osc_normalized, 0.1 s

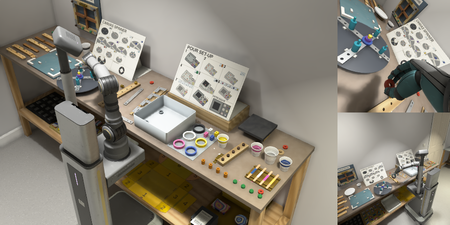R 271 379 997, 0 -1 -100, 83 56 -1, 18, tips 11 23 104, 20 53 105, 5 54 105. Base. Camera -929 -1239 2248, 60 52 -61, 65 -76 -1

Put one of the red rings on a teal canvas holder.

[-0.032, 0.146, 0.007, 0.000, 0.000, 0.084, 0.93, 0.010, -0.001, 0.000, 0.000, 0.000, 0.000, 0.000, 0.000, 0.000, 0.000, 0.000, 0.000]
